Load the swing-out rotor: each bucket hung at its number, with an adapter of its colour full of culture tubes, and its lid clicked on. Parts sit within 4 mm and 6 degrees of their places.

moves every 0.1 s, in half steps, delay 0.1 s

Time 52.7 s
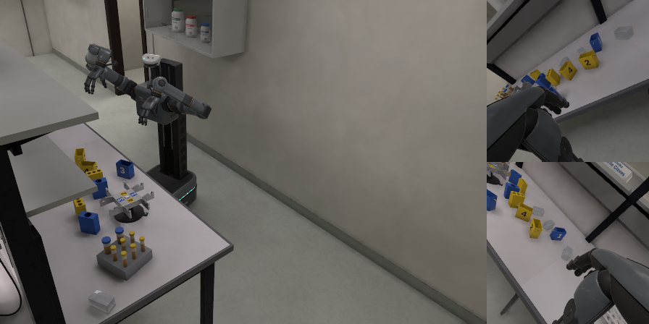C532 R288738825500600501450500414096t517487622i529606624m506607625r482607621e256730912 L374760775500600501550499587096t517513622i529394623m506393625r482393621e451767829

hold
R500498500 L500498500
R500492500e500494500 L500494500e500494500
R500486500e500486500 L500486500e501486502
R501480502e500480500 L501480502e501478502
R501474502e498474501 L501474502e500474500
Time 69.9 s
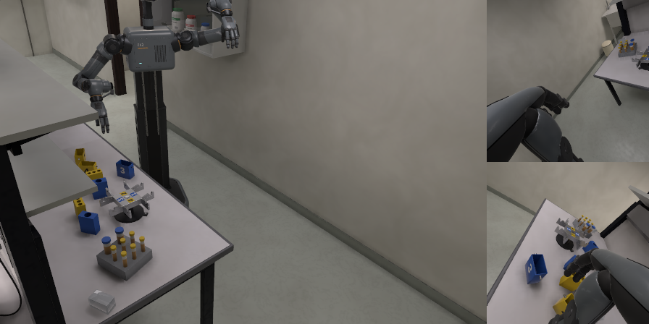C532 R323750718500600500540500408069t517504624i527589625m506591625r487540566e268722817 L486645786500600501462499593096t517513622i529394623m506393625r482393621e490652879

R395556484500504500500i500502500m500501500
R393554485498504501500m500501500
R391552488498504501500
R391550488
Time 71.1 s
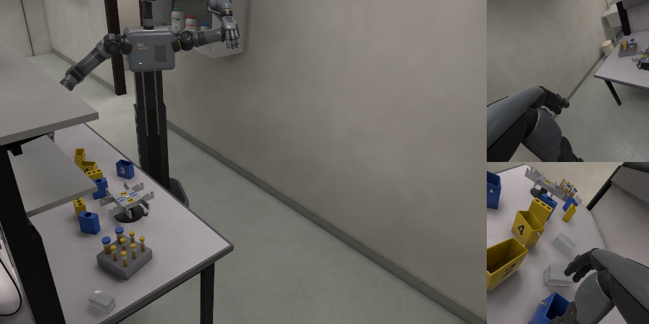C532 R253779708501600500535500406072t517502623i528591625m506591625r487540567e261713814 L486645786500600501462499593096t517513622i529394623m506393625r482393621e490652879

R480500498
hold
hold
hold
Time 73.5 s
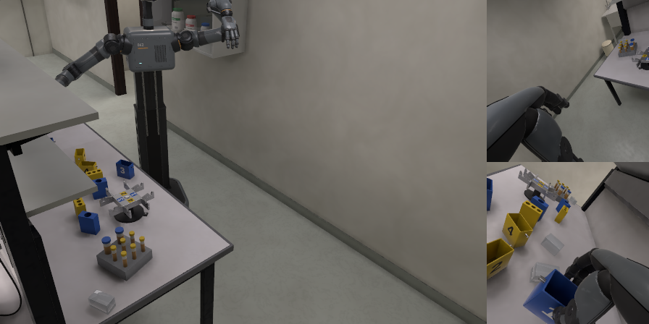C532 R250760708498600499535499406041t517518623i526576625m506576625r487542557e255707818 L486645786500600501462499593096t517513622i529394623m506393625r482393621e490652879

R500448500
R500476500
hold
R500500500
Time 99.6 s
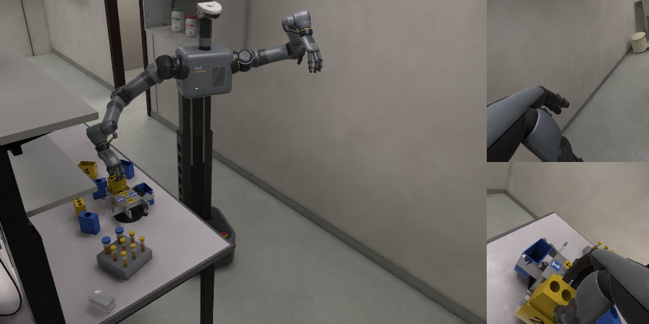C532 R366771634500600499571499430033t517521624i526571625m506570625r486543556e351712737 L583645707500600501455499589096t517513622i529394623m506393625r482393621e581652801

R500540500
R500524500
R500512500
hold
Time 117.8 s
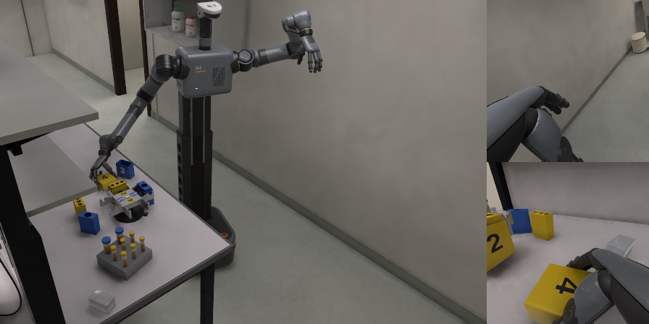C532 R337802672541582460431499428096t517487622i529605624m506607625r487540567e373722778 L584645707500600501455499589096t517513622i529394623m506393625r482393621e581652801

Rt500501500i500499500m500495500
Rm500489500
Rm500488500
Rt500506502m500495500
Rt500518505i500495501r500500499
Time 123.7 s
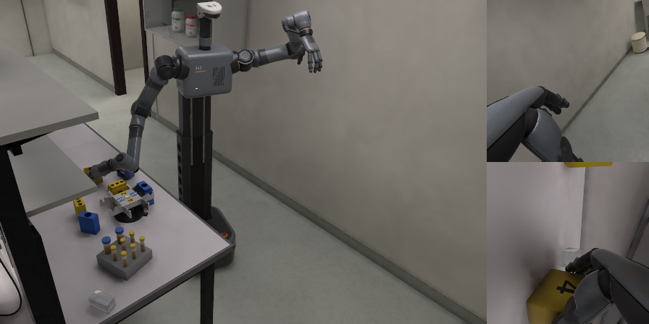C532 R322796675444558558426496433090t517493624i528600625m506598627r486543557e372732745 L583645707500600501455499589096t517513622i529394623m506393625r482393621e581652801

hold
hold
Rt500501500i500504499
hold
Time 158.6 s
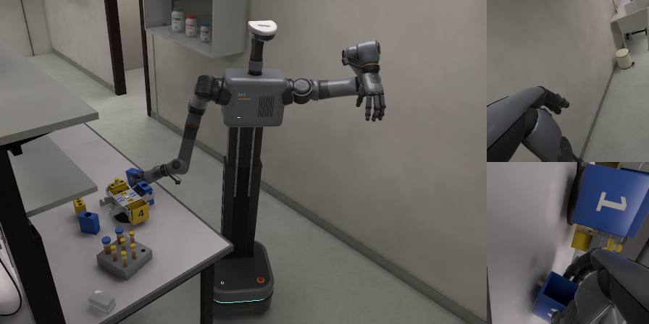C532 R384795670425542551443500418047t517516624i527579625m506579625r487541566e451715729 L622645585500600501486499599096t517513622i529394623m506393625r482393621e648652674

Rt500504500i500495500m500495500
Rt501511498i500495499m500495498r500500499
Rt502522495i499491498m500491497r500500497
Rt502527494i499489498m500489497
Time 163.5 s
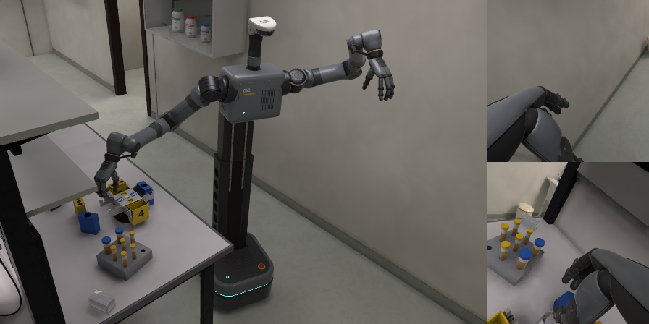C532 R381756581506600497460500408037t516520624i526574625m506574625r487540566e421720688 L649645651499600501451499587096t517513622i529394623m506393625r482393621e641652745

B467497578
B466497581
B465497580
B465497578
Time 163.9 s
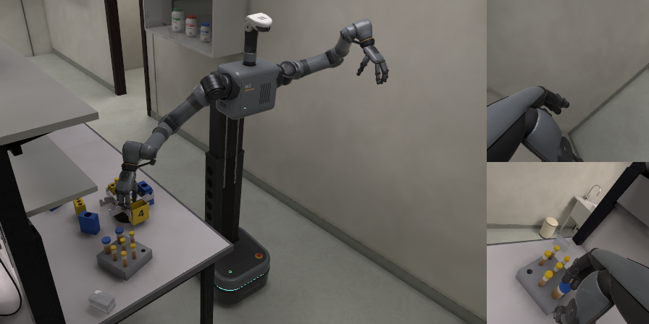C532 R407756567507600498481500402037t516520624i526574625m506574625r487540566e423720679 L653645693499600501433499574096t517513622i529394623m506393625r482393621e622652787

L496498501 B465497579
B466497578
B467497576
B468497573
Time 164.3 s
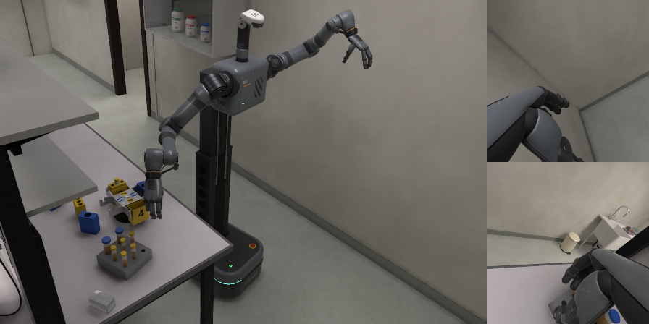C532 R442756558507600500509500400037t516520624i526574625m506574625r487540566e426720670 L644645746499600500415499553096t517513622i529394623m506393625r482393621e592651824

B470498569
B472498563
L501500496 B474498559
B477498554
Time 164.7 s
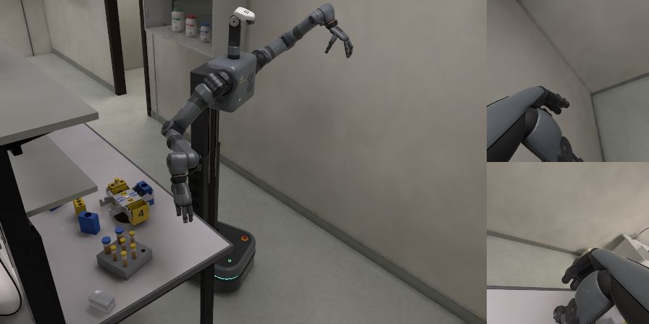C532 R465756557507600501526500404037t516520624i526574625m506574625r487540566e431720664 L630645779499600500407499537096t517513622i529394623m506393625r482393621e562652848

R499500498 B480498548
B482499540
L503500497 B485499533
R499502498 L501500496 B489499526
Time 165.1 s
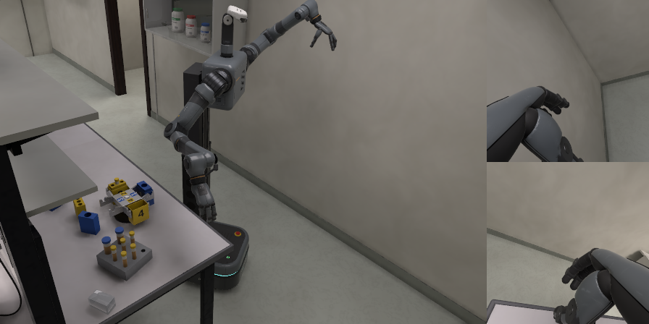C532 R484756559506600502540500408037t516520624i526574625m506574625r487540566e434720660 L616645802499600500403499524096t517513622i529394623m506393625r482393621e541652860

R499502498 B492499520
B496499512
R500500500 L505502496 B498499504
B495499494
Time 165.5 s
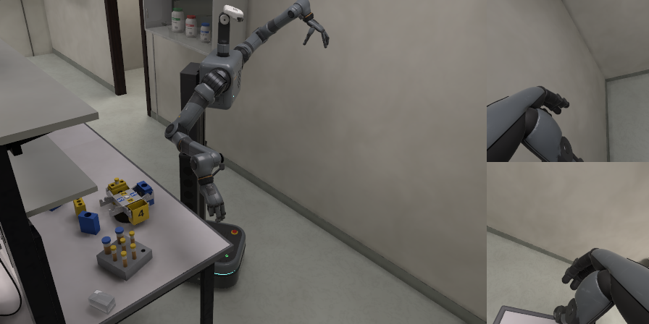C532 R489756560506600503544500410037t516520624i526574625m506574625r487540566e434720660 L610645808499600500402499519096t517513622i529394623m506393625r482393621e535652863

B489499483
B482500468
R487498500 L487494500 B475500454
B469501443
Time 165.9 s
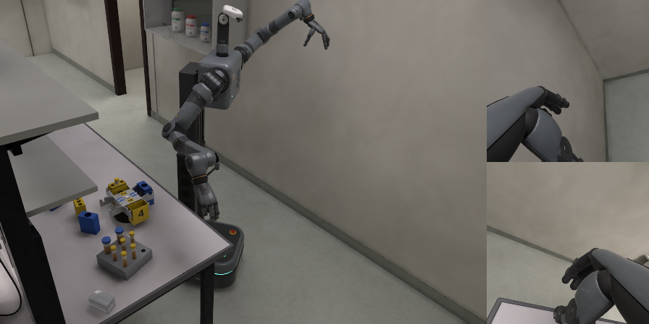C532 R475756561506600502539500408037t516520624i526574625m506574625r487540566e421719664 L610646802499600500403499524096t517513622i529394623m506393625r482393621e535652860

R489500499 L491496499 B464502433
B460503425
L500500500 B457503421
R499498503 B454504418
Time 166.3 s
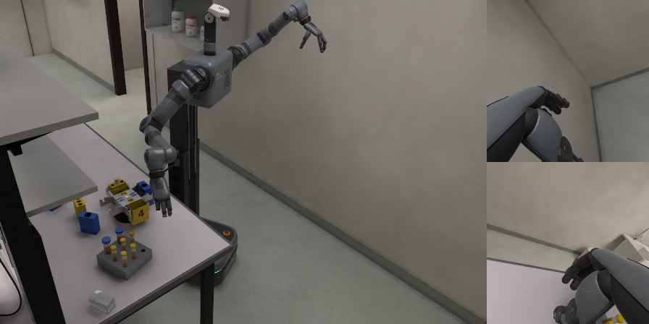C532 R415757569507600501519500402037t516520624i526574625m506574625r487540566e389719680 L598645776499600501410499544096t517513622i529394623m506393625r482393621e540652849

B452505416
B452505415
L497498503 B452505419
B453505423
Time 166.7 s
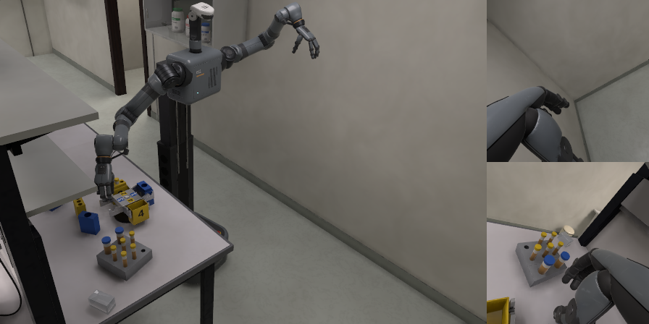C532 R351757595507600499494500400037t516520624i526574625m506574625r487540566e354719708 L580645750499600501424499565096t517513622i529394623m506393625r482393621e542652835

B456505427
B460504435
R506498500 B463504444
L504502501 B468503453
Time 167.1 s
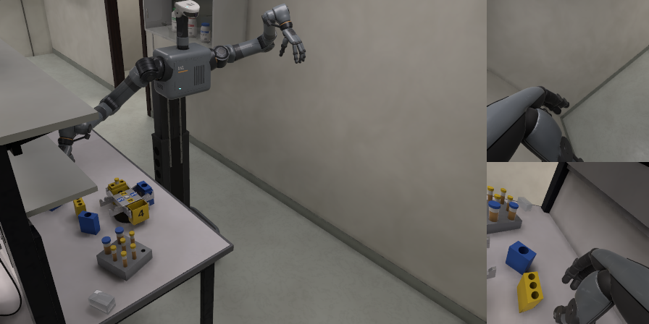C532 R308756625507600498475500403037t516520624i526574625m506574625r487540566e330719739 L562645734500600501438499578096t517513622i529394623m506393625r482393621e541652823

R504500499 L505502503 B474503462
R505500496 B481502472
B487502482
B494502492
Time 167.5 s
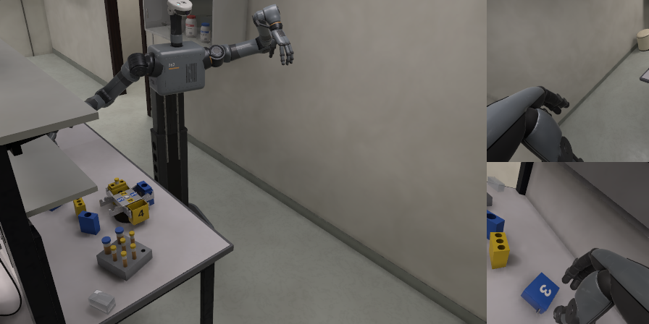C532 R284756648507600497464499407037t516520624i526574625m506574625r487540566e321719755 L549645727500600501447499585096t517513622i529394623m506393625r482393621e539652819

R506498494 L507504496
hold
hold
hold
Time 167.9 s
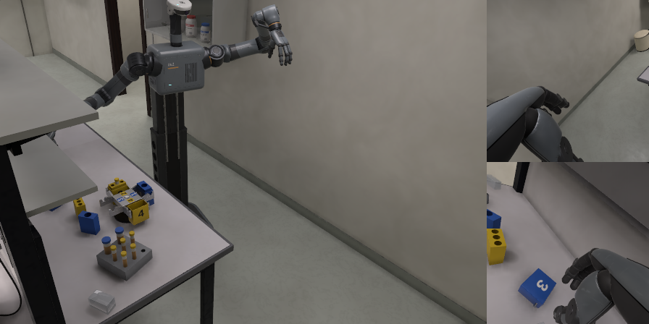C532 R286756647506600497464500407037t516520624i526574625m506574625r487540566e321720755 L550646727499600501447499585096t517513622i529394623m506393625r482393621e538652820

hold
hold
hold
R502500499
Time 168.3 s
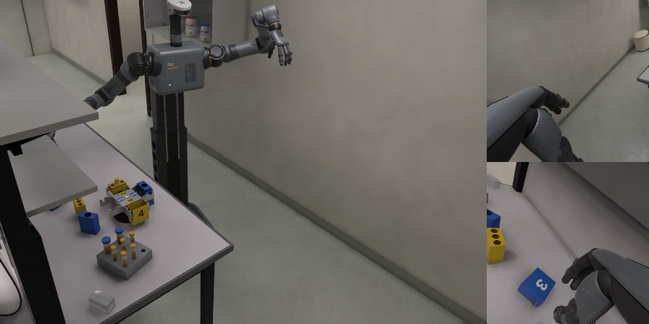C532 R284756648506600497464500407037t516520624i526574625m506574625r487540566e321719756 L549645727500600501447499585096t517513622i529394623m506393625r482393621e539652819

hold
B500500500
R500510492499500496500t500494500i501506500m500506500
R498528482498502492500t500488500i501511500m500512500
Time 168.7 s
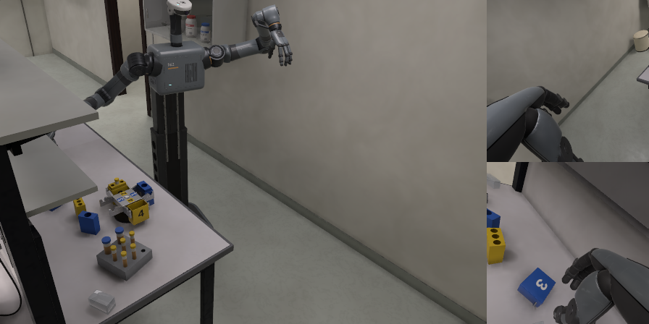C532 R285756648507600497464500407038t516520624i526574625m506574625r487540566e321720755 L550645726499600501448499585096t517513622i529394623m506393625r482393621e539652819

R499552463493504483500t500484500i501516500m500516500
R500574446487508471500t500483500i502517500m500517500
R501584435483510465500t500483500i501516500m500517500
R500580433484510467500t501484498i501512499m500516499
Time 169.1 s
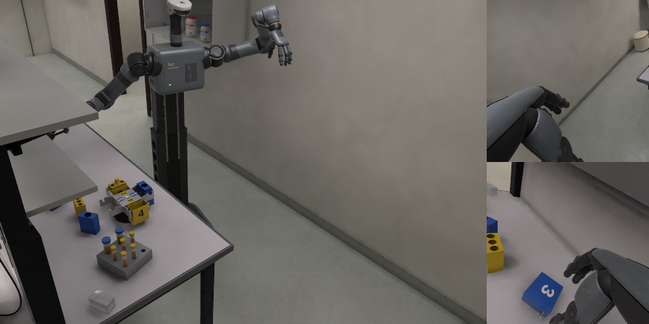C532 R285769638523597490460500409076t516501624i528594625m506593625r487540566e324723743 L550645726499600501448499585096t517513622i529394623m506393625r482393621e539652819

R501556441488506474500t501489498i501507499
R501528456491504486500i501505498
R501518475m500502500
R500524492497502499500
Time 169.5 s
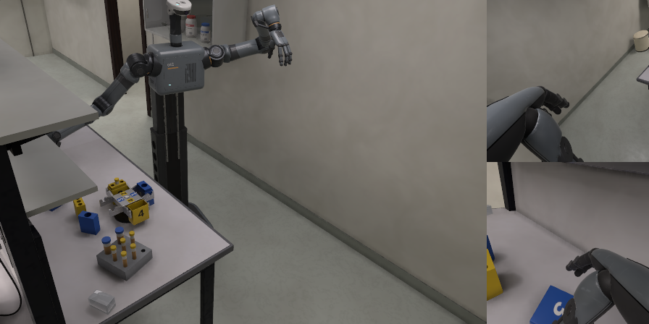C532 R285780626537591481456499410096t517487622i529603625m506607624r487540566e326723731 L549645726500600501447499585096t517513622i529394623m506393625r482393621e539652819

R500520500
hold
hold
hold
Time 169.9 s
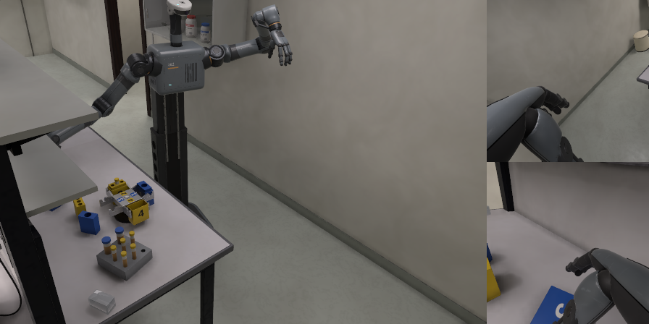C532 R285783626538590480455499411096t517487622i529602625m506607624r487540566e327723730 L550645726499600501447499585096t517513622i529394623m506393625r482393621e539652819

R499516504
R500532506
R501544504500502500500
R501548502501504502500
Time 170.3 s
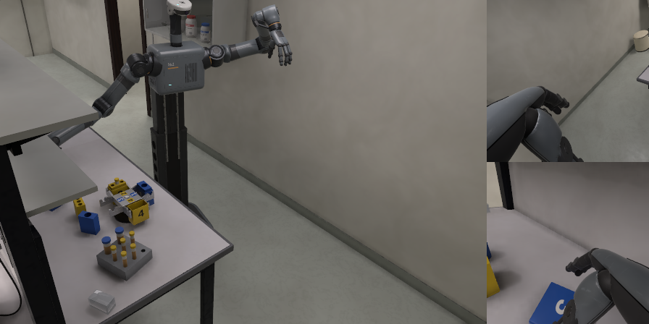C532 R285787627538590480455499411096t517487622i529602625m506607624r487540566e328723728 L550645726499600501448499585096t517513622i529394623m506393625r482393621e539652819

R501542502
R500534500
R500528500500502500500
R501528502
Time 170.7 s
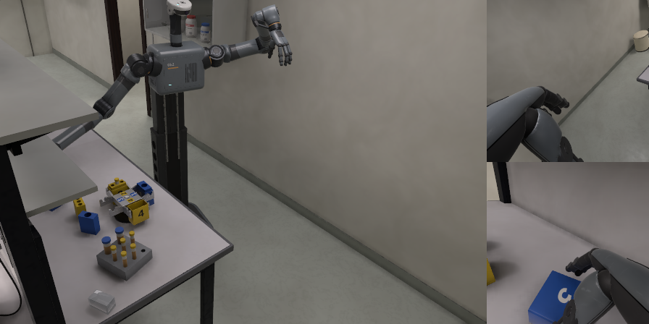C532 R285797627537591480453499412096t517487622i529602625m506607624r487540566e330723724 L549645726499600501448499585096t517513622i529394623m506393625r482393621e539652819

R500524500
R500522500
R504522501r500500501
Ri500505498
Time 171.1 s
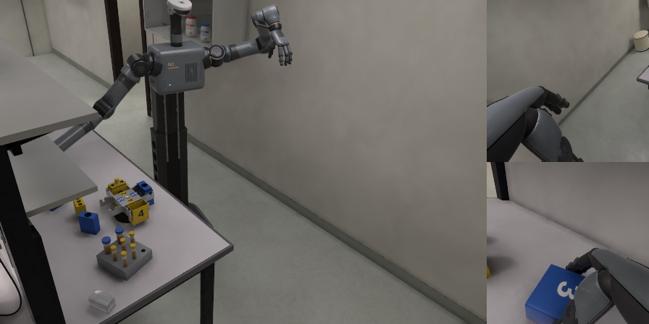C532 R285801627536591479453499412096t517487622i529602625m506607624r487540566e330722720 L550645727499600501448499585096t517513622i529394623m506393625r482393621e539652819

R502504499502500499500
Ri501506498
R501498502t500502501
hold
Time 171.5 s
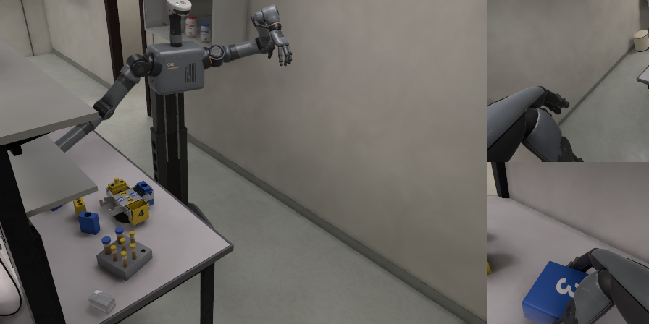C532 R285802627537591480453500412096t517486622i529606624m506607624r487540567e331722720 L550645726500600501447499585096t517513622i529394623m506393625r482393621e539652819

Rt499503501i500497501m500497500
Rt499508502i499490502m500491500
Rt500511501i499488501m500487500
Rt500498499i499488500m500499500
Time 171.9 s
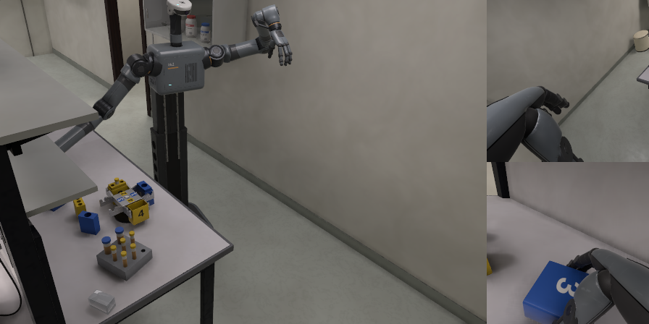C532 R285802627537591480453500412090t517493623i528598625m506601624r487540567e331722720 L549645726500600501447499585096t517513622i529394623m506393625r482393621e539652819

Rt500511502i500498501m500496501r500500499
Rt500523504i500496503m500491501r500500497
Rt500535503i499491503m500485501
Rt501529501i499485502m500486500r500500497
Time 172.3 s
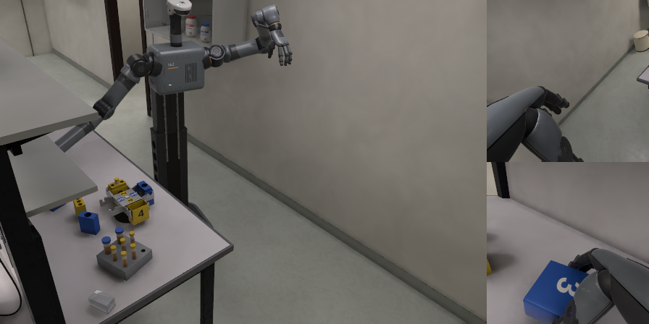C532 R285801627537591480453499412085t517498625i528600625m506599625r487540565e331722720 L550645726499600501447499585096t517513622i529394623m506393625r482393621e539652819

Rt501526501i499480503m500488500r500500497
Rm500488500r500500497
Rr500500497
R500500500
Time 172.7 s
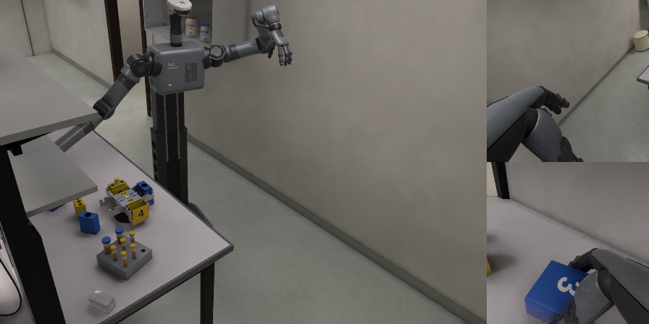C532 R285801627537591480453499412080t516501625i528599625m506597625r487541561e330722720 L550645726499600501448499585096t517513622i529394623m506393625r482393621e539652819

R500486500r500500497
R499466498
R500442500501500504500
R506426506505498509500r500501498
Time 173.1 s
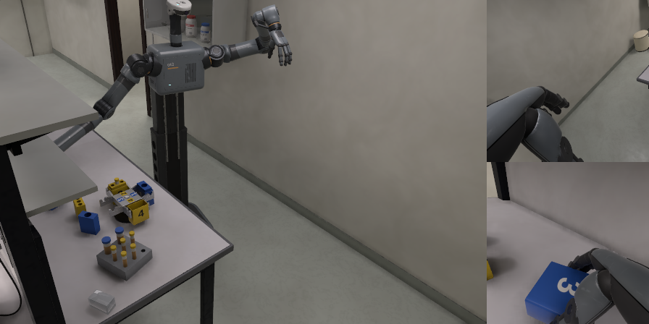C532 R285795627535591480453499412080t516501625i528598625m506596625r487541558e329724726 L549645726500600501447499585096t517513622i529394623m506393625r482393621e539652819

R527438525514492525500
R548456542521488542500
R559474549525486553500t503524501r500502499
R560484546525484559500e528526558
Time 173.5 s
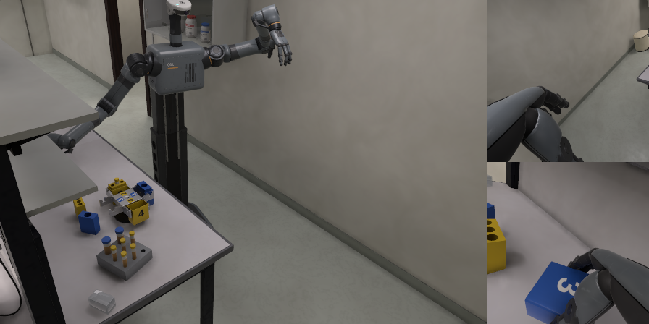C532 R294785637503600499461500408080t517501625i528598625m506596625r486543556e330728743 L549645726500600501447499585096t517513622i529394623m506393625r482393621e539652819

R559494542523484562500e533524546
R557500541523484562500
R555502544521484562500
R553504544520484565500
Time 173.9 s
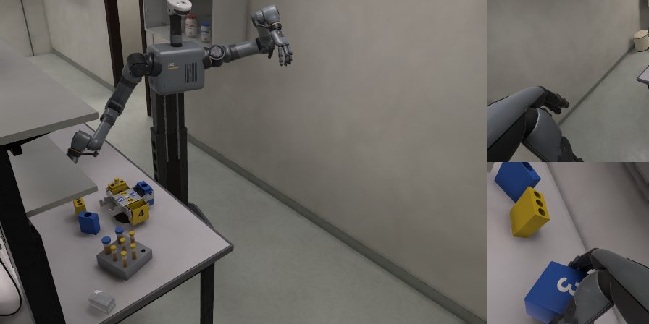C532 R304784645462592511471499404080t517501625i528598625m506596625r486543556e337732752 L549645726500600501447499585096t517513622i529394623m506393625r482393621e539652819

R555504548518484566500
R557506549516484564500
R558506551515484562500
R555506550511486557500
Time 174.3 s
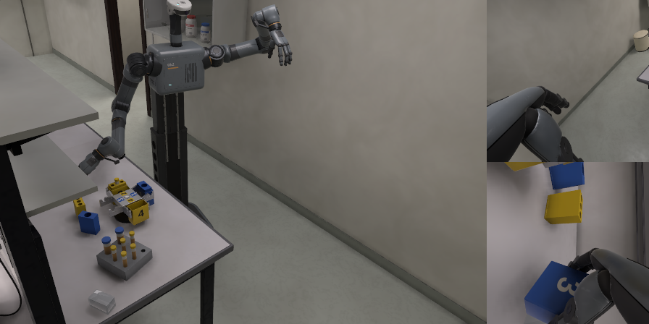C532 R317785658419557513484500401080t518501625i528598625m506596625r486543556e342734759 L550645726500600501447499585096t517513622i529394623m506393625r482393621e539652819

R545506543507490542500
R531508532504494526500t500524501i498481502m500490500
R515516516502496512500
R504524505
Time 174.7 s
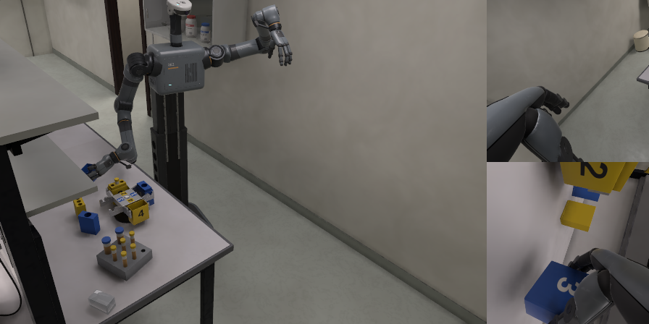C532 R322787664410542510489499401079t517501625i528597625m506596625r486543556e344734762 L550645726499600501447499585096t517513622i529394623m506393625r482393621e539652819

R498516501
R499504498502502499500
hold
R500498500500500500500
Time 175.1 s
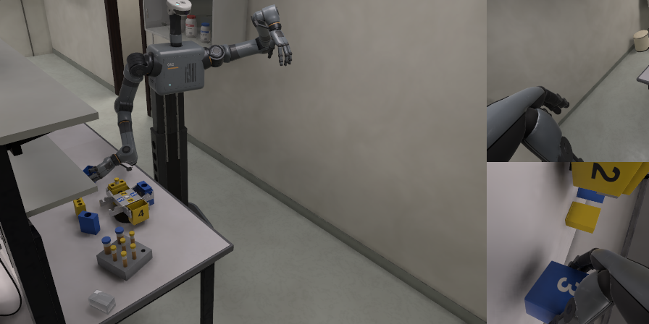C532 R322789663410542511488500401079t517501625i528597625m506596625r486543556e345735761 L549645726500600501447499585096t517513622i529394623m506393625r482393621e539652819

R501500502
R501512502501498497500
R503522501501496496500
R502524499501496496500
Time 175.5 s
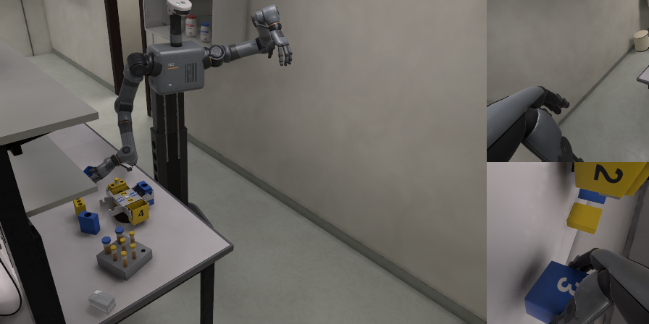C532 R322791663410543510490500401079t517501625i528597625m506596625r486543556e345735761 L549645726500600501447499585096t517513622i529394623m506393625r482393621e539652819

R500520500
R500516500
R502514499
R502508499
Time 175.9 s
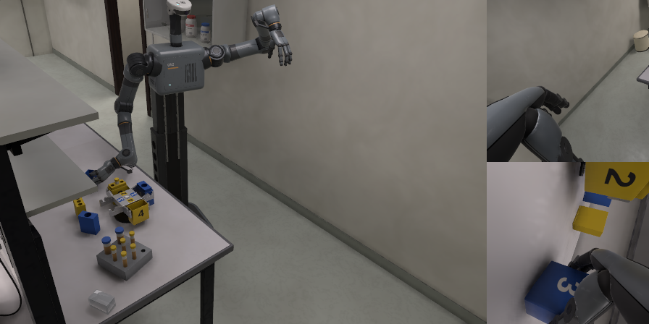C532 R322796663411544509490501400079t517501625i528597625m506596625r486543556e345735760 L549645726500600501447499585096t517513622i529394623m506393625r482393621e539652819

hold
R501500502
hold
Rt500518501i499487502m500492500
R500500500t500506501i500496501m500497500
Rt500499500i500501500m500501500
Ri500501500m500502500
Rt500500501i500501500m500502500
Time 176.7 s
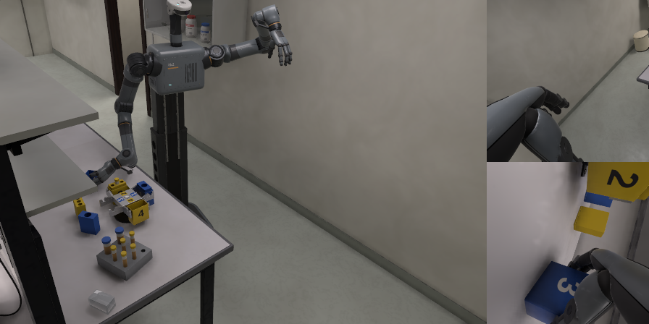C532 R322796663411544509490501400084t516498624i528600625m506597625r486543556e345735760 L550645726499600501448499585096t517513622i529394623m506393625r482393621e539652819

Rt500499500i500501500m500502500
Rt501497499i500503499m500507500r500499501
Rt501495499i500502500m500509500r500498506
Rt501494498i500502500m500509499
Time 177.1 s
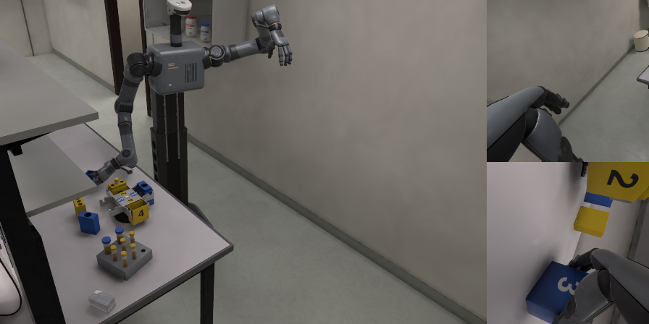C532 R322796663411544509490501400093t517494624i529604624m506602625r486543557e345735760 L550645726499600501447499585096t517513622i529394623m506393625r482393621e539652819

Ri500502500r500498509
Rm500500499r500499509
Rm500498500r500499507
Rr500500505
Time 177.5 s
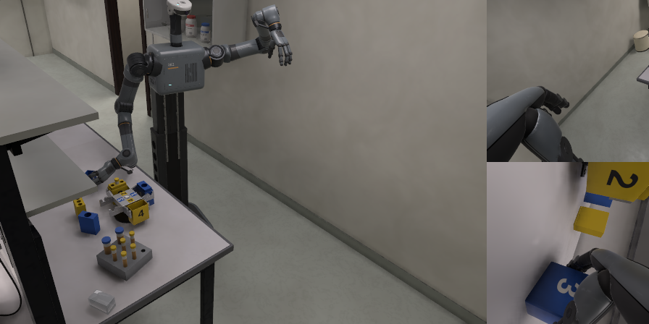C532 R322796663411544509490501400096t517488622i529606623m506608624r487540569e345735760 L550645726499600501447499585096t517513622i529394623m506393625r482393621e539652819

hold
Rr500500502
hold
hold
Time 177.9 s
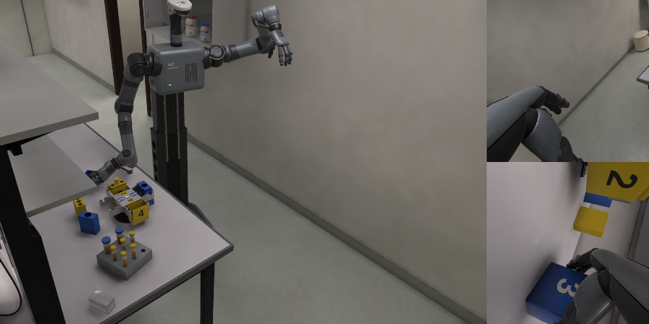C532 R323796663411544509490501400096t517488622i529606623m506607625r487540571e345735760 L550645726499600501447499585096t517513622i529394623m506393625r482393621e539652819

hold
Rr500500499
hold
Rr500500498
Rr500500498
Rr500500497
Rr500501497
Rr500501497
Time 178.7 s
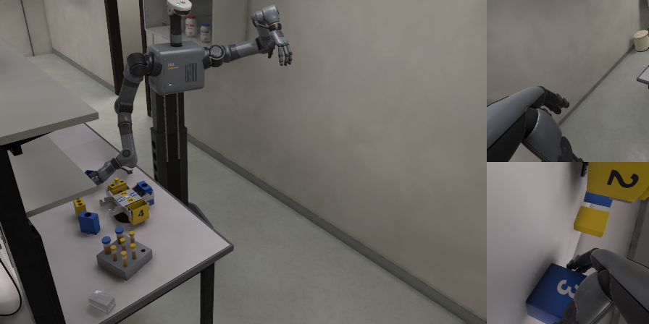C532 R322796663411544509490501400096t517488622i529606623m506607625r487540567e345735760 L550645726499600501447499585096t517513622i529394623m506393625r482393621e539652819

Rr500500499
hold
Rr500500501
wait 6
R502500499
R510496499e497498497
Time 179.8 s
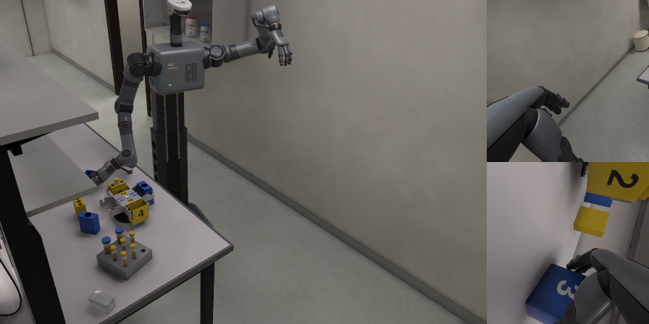C532 R322796663411544509490501400096t517488622i529606623m506607625r487541567e345735760 L550645726499600501448499585096t517513622i529394623m506393625r482393621e539652819

R523488499
R539478496
R551468495
R542452495
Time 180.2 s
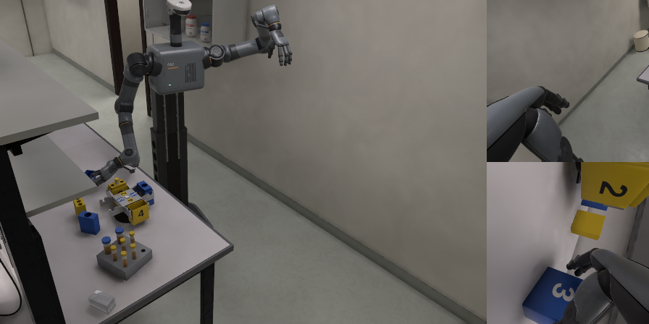C532 R330791663411544509490501400096t517488622i529606623m506607625r487541567e347736760 L549645726500600501448499585096t517513622i529394623m506393625r482393621e539652819

R524438497
R508446500
R500462500
R498480501
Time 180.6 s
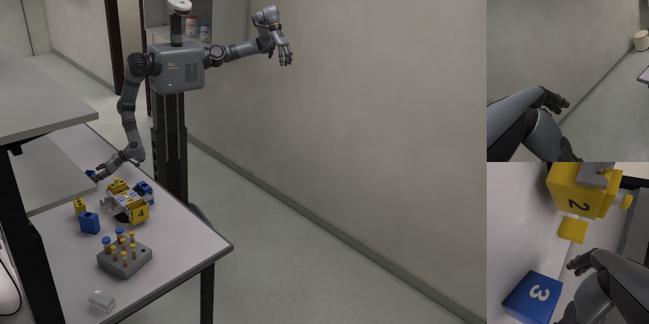C532 R334781662411544509490501400096t517488622i529606623m506607625r487541567e347735762 L550645726499600501447499585096t517513622i529394623m506393625r482393621e539652819

hold
hold
hold
hold
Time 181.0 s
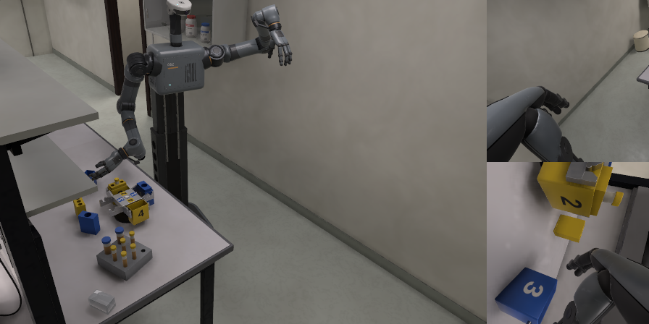C532 R334779662411544509490501400096t517488622i529606623m506607625r487541567e347735762 L550645726499600501448499585096t517513622i529394623m506393625r482393621e539652819

hold
hold
hold
hold
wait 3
